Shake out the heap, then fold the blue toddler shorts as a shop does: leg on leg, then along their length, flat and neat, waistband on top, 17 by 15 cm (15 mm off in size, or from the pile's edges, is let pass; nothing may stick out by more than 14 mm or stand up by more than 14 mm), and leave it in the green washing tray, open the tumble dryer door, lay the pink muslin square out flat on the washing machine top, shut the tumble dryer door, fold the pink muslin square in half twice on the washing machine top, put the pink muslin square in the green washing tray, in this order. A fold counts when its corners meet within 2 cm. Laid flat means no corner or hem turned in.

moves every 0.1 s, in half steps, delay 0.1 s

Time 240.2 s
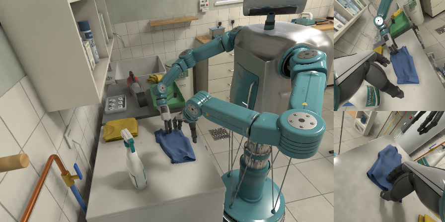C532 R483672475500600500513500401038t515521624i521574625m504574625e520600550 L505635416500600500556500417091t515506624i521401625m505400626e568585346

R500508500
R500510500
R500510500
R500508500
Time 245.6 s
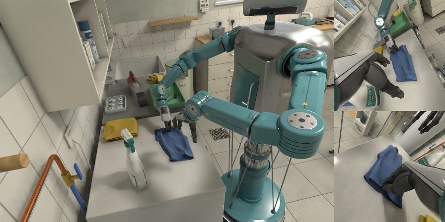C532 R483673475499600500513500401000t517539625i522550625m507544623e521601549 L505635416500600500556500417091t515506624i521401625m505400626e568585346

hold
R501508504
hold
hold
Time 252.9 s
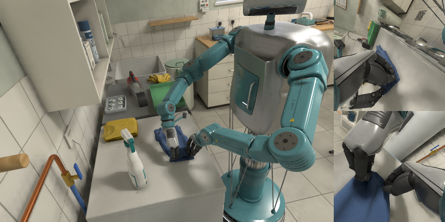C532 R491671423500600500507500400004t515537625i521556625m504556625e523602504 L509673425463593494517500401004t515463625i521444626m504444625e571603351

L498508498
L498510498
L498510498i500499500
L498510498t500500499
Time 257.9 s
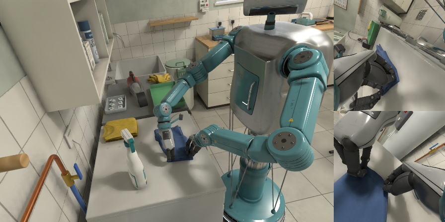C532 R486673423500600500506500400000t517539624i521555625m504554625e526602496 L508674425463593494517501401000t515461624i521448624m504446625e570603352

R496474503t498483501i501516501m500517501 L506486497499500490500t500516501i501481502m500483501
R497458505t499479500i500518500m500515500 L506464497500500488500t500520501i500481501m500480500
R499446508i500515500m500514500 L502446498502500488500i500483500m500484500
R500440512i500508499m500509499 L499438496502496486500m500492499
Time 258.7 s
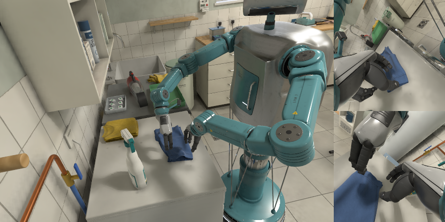C532 R484654432500600501504501400044t515518624i521576625m504576625e516593516 L509656423482598496527501404043t515482625i521424626m504424625e568594349

R492470574500504498500e487482582 L494466497504484487500
R492472574e492484578 L491468495505486489500
R492474576500502498500 L493468495503486490500
R492476578500502500500 L493468495503488492500
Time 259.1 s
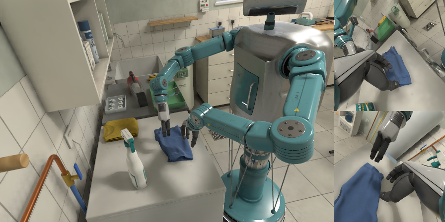C532 R483648447500600500502500400044t515518624i521576625m504576625e514589533 L508649423491600497538500407044t515483625i521424626m504424625e567591349

R492476578 L493470495503488492500
R492476576502502500500 L493470495503488492500
R492476574 L493472495503490492500
R493478566500502498500e511484555 L494474497503492494500
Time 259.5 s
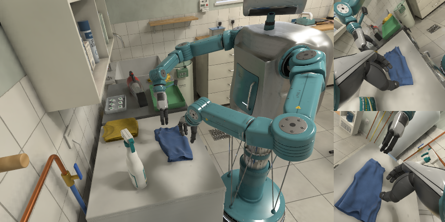C532 R481643463499600500501500400044t515518624i521576625m504576625e515587548 L507642422497600499545500411044t515483625i521424626m504424625e566589348

R494484557 L494478497501492494500
R496488543 L495484497501494496500
R498492529 L498490498501496496500
hold
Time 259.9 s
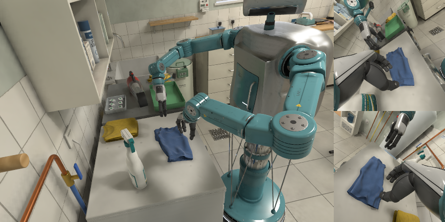C532 R480640473500600500500500400044t515518624i521576625m504576625e518585555 L506639421501600500549500413044t515483625i521424626m504424625e566587348

hold
R500500500
L500500500
hold
R499498506500502500500 L495502507500502500500t500503499i500497499m500497500
R500494516500504500500 L490506515500504500500
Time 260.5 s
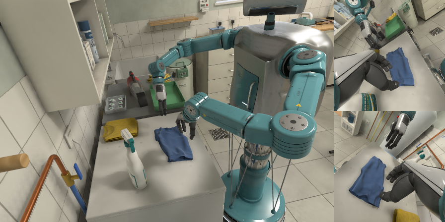C532 R480640474500600500500500400044t515518624i521576625m504576625e518585556 L506639422501600500549499413044t515483625i521424626m504423625e565587349

R500490532500504500500 L482514529500508500500t500503500i500497500e471504522
R502486546500506500500 L473520542500512502500
R504482558500508500500 L467524551500514502500
R505480566500510500500 L463530557500516502500
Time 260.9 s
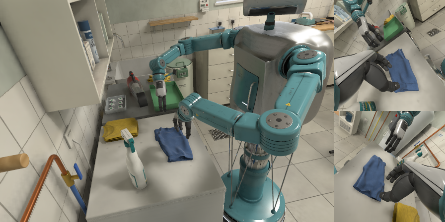C532 R481637483500600500495500400044t515518624i521576625m504576625e521584564 L501642430501600500542500409050t515486625i521420625m504421625e558589355

R503480570500510500500 L462536562500520502500
R504482572500510500500e536482558 L464542561500522502500
R506482576498512500500 L467548557500520500500
R507484578494512501500 L473554554500520500500
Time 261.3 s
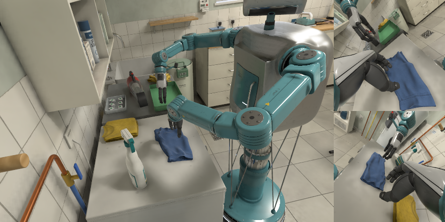C532 R482633498499600499487499401044t515518624i521576625m504576625e529580576 L493651442500600500528500404050t515486625i521420626m504421625e548595369

R508486578490512501500 L476560550500516502500
R508488576486514502500 L478562545500512502500
R507490568484512502500 L483562537500508502500
R506492558484510502500 L490558528500508502500
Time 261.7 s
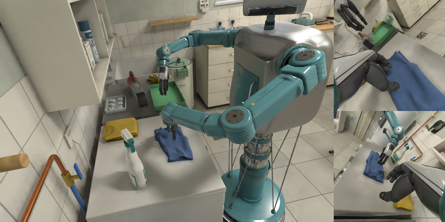C532 R483630513497599490478490403044t515518624i521576625m504576625e541580588 L488664452500600500518500402050t515486625i521421626m504421625e543602382

R506496542488508502500 L492548517500506502500
R504500528492506501500 L495536511500504500500e495510525
R502500516494504501500 L499522506e498502512
hold
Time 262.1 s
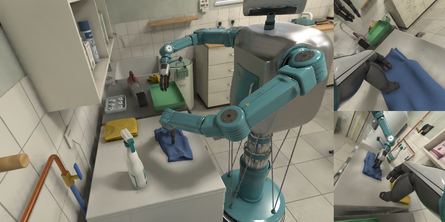C532 R484629520495599483474483405044t515518624i521576625m504576625e547580593 L487672454500600500515500401050t515486625i521421626m504421625e542605388

hold
hold
hold
hold
L500504500
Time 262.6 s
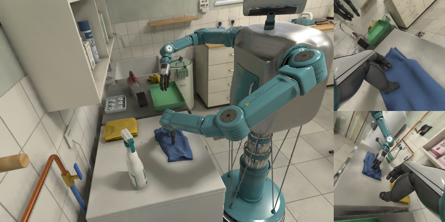C532 R484629520495598483473483405044t515518624i521576625m504576625e547580593 L488672454500600500515500401050t515486625i521421626m504421625e542605388

L500510500
L500512500
L500510500
L500510498
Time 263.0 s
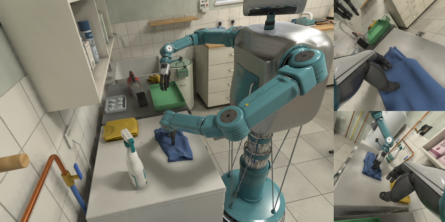C532 R484629520495598483474483405044t515518624i521576625m504576625e547580593 L488673455500600500515500401050t515486625i521421625m504421625e543606389

hold
Lt501499500m500499501
L500508498
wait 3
Lt500495500i500504500m500504500
Li500505500m500505500
L502506498i500505500m500505500
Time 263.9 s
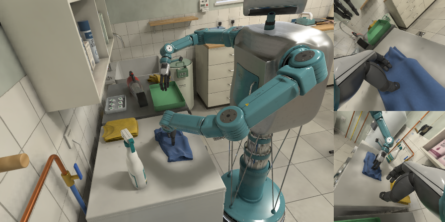C532 R484629520495598483474483405044t515518624i521576625m504576625e547580593 L487673455500600501515501401046t515485625i521423626m504424625e543606389

Lt500495500i500505500m500505500
L500508498t500495500i500505500m500505500
L500508498t500495500i500506500m500505500
Lt500494500i500506500m500505500
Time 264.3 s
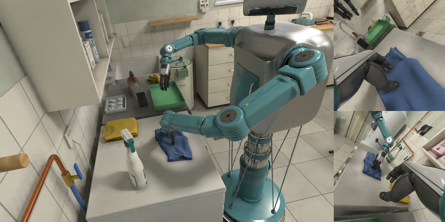C532 R484629520495598483474483405044t515518624i521576625m504576625e547580593 L487673455500600500515500401039t515482625i521428626m504429625e543606389

Li500506500m500505500
Lt500494500i500506500m500505500
Lt500493500i500506500m500505500
L502510498t500493500i500507500m500505500
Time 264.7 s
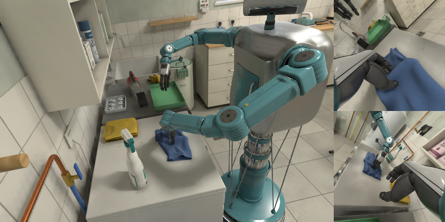C532 R484629520495598483474483405044t515518624i521576625m504576625e547580593 L487673455500600500515500401029t515479625i521434626m504435625e543606389

Lt500492499i500507499m500505500
L502508498t500492499i500507499m500505500
Lt500492499i500507499m500505500
Lm500505500
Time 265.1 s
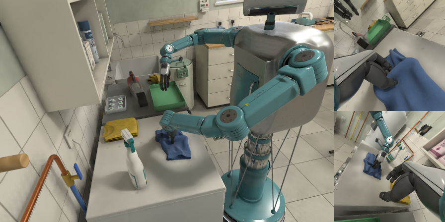C532 R484629520495598483474483405044t515518624i521576625m504576625e547580593 L487673455500600500515500401017t514473625i521441625m504441625e543606389

Lt501494500i500505500m500505500
Lt501498500i500506500m500505500
Li500506500m500506500
L499510496i500508499m500506499
